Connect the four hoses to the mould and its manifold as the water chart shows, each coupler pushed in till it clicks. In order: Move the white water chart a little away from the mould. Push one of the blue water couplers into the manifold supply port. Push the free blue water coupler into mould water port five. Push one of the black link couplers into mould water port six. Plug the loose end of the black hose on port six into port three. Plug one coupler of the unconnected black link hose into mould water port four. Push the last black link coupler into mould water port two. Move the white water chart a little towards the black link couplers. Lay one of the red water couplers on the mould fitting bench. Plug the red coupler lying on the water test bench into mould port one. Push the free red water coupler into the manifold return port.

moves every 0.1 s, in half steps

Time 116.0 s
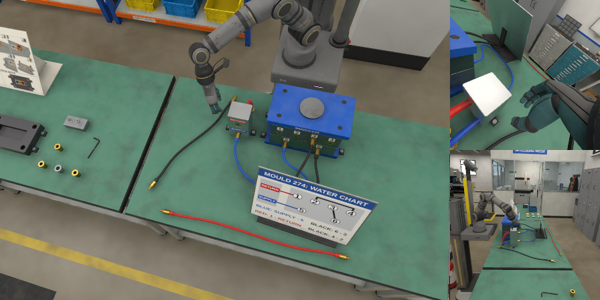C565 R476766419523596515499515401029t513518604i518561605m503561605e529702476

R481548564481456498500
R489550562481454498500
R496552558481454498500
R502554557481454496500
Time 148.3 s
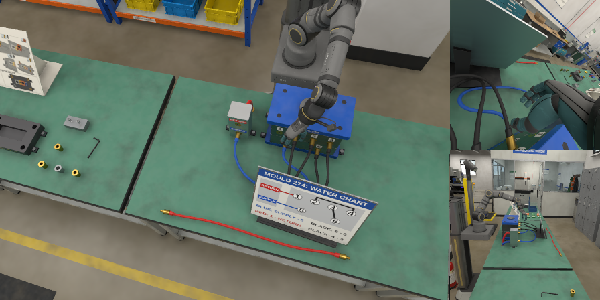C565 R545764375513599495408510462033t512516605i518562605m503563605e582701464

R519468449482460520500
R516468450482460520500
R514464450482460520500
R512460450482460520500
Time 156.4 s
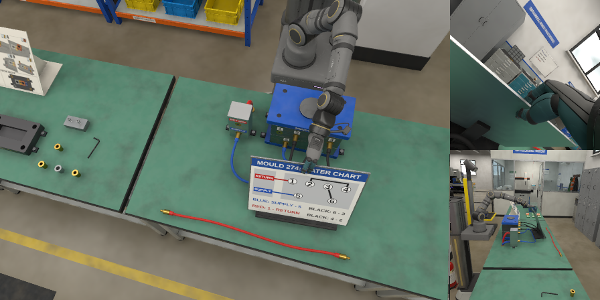C565 R550749344482591462461458418000t511533604i517543605m503546606e582704460

hold
R494486510
R489486515500502500500
R485486518
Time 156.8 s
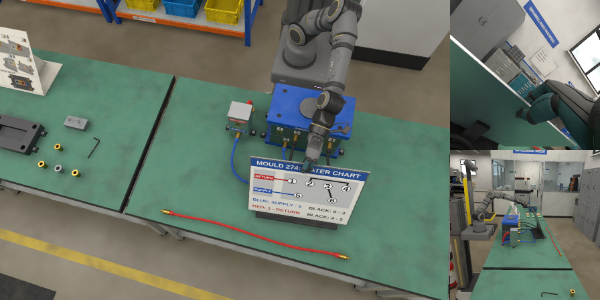C565 R549749344482591462461458418000t511533604i517543605m503546606e582704461

R484486520
R484480522500502500500
R484480522
hold
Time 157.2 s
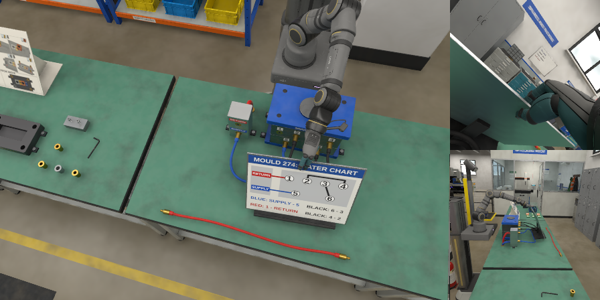C565 R547748347482591462460458418000t511533604i517543605m503546606e581702463

hold
hold
hold
R505496503498498500500t508536478i499480489
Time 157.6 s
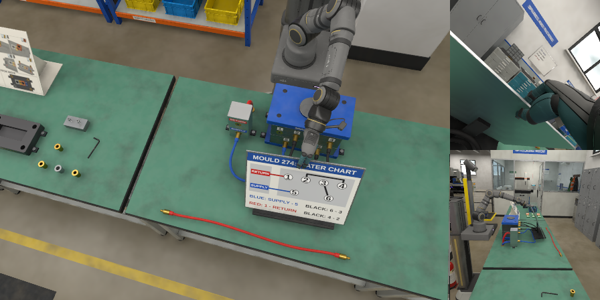C565 R546747348482591462460458418000t512533605i517543605m503546606e581702463

R512502499498494500500
R513506493500490500500
R510504488500488500500
R504500481500486500500
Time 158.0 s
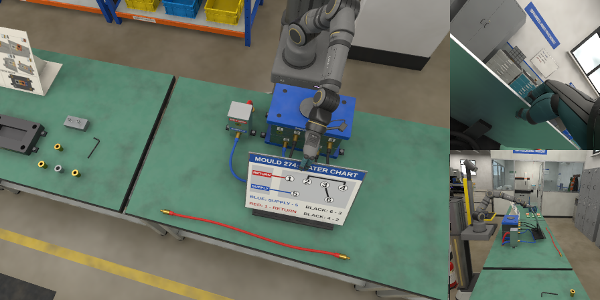C565 R548749346483591461464458417000t512533605i517543605m503546606e580702462

R499496478500486500500
R496494474500486500500
R494494475500486500500
R496494482
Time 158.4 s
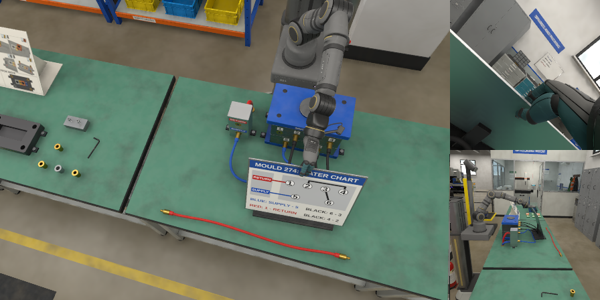C565 R548750341486591461470458414000t512533604i517543605m503546605e575702459

R496492493498494500500
hold
R498492502
hold
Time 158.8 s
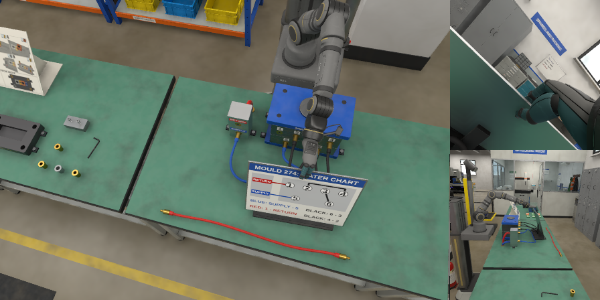C565 R548750340487591460473458414000t512533604i517544605m503546605e573703458

hold
hold
hold
R499490506
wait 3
R497494505
R497502503t505528486i499484492m501488493
Rt502510497i500494498m500496498
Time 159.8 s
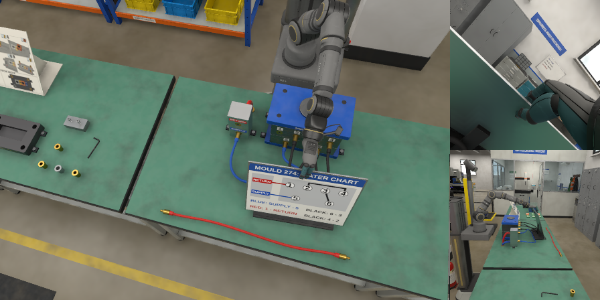C565 R548750340487591459473458414000t512533604i517544605m503546605e572702458

Rt500499500i500501500m500501500
R498502502t500499500
Rt500498500i499501500m501501500
R498502502i499502499m500502499
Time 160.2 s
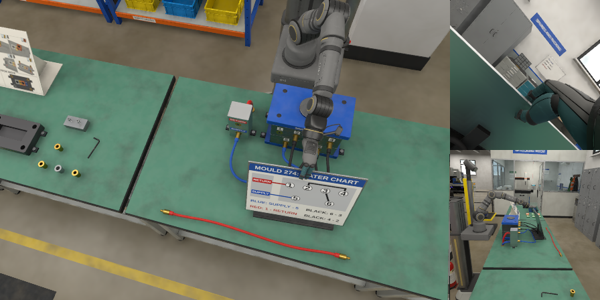C565 R548750340487590459473457414004t512531605i517546606m503548606e573703458

Rt500495499i499506499m500505499
Rt500490500i500512499m500511499
Ri501512500m501510500
Rt500494500i501506500m501505500
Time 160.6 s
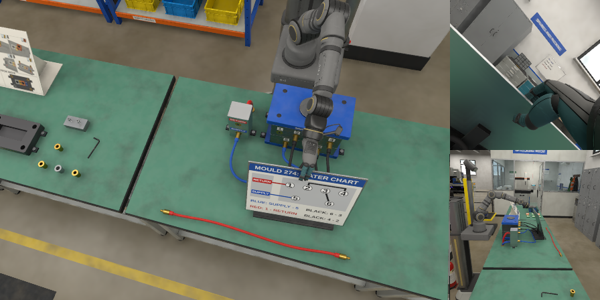C565 R548751341487591459473457414021t512523605i517556605m503557605e573703458

hold
Rm500499500
R498496500t501497500i500502500m500502500
R499482506t500492500i500508500m500507500
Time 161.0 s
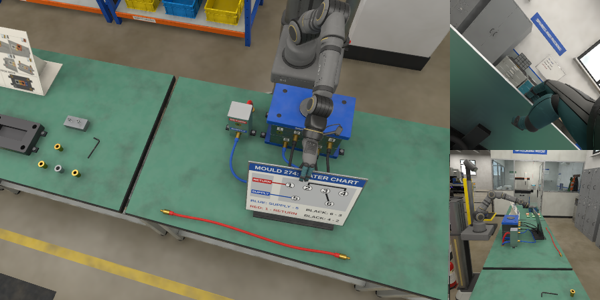C565 R548750341487591460473458414027t513519604i518559605m504559605e573703458

R501464512m500507500
R501452516t500495500
R501446516
R501446516
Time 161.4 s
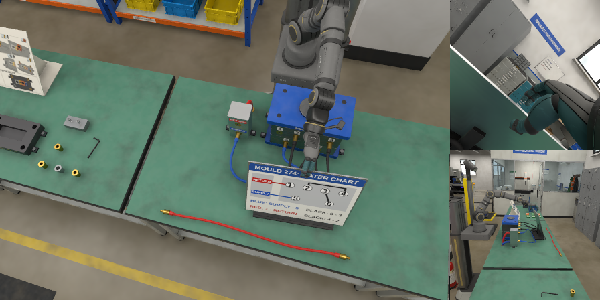C565 R548743343487590459473457414039t512513604i518566605m504565605e572700461

R501446516
R499462513
hold
R498492502
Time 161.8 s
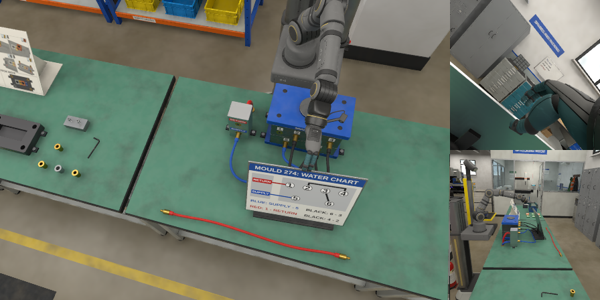C565 R548737345487591460473457414040t512513604i518566605m504565605e571698464

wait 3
R498500500
hold
R498502498
hold
hold
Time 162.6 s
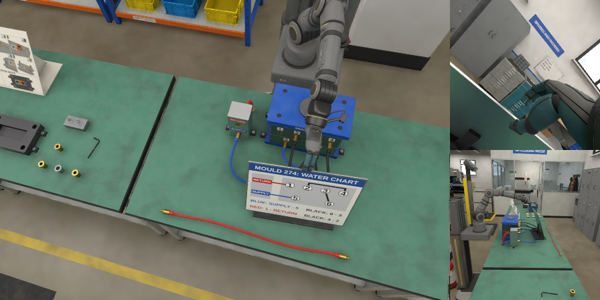C565 R548737345487591460473458414040t512513604i518566605m504565605e571699464

hold
hold
R457488507504502491500
R415478515509504484500
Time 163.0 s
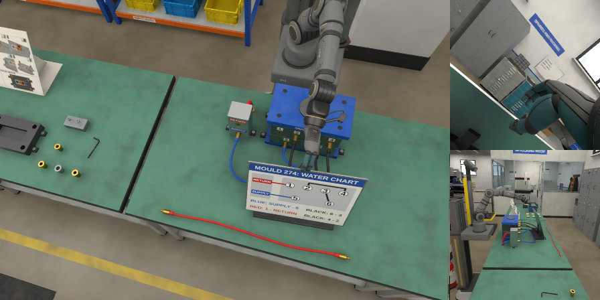C565 R546737345489591461471459413040t512513604i518566605m504565605e571698464

R378472523510504481500
R369474527509502484500
R367482529505500487500
R366488531502498489500
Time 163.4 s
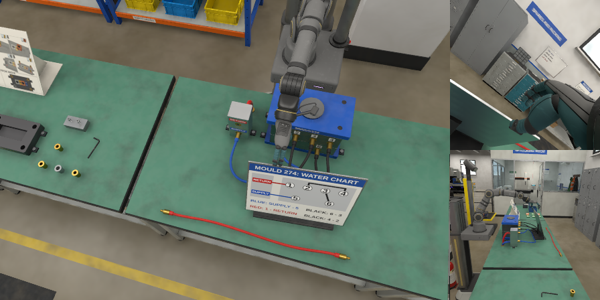C565 R525733349497594465467466412040t512513604i518566605m504565605e559698464

R366500531500496492500
R367512529499496494500
R370530522497496497500
R374544515495496497500
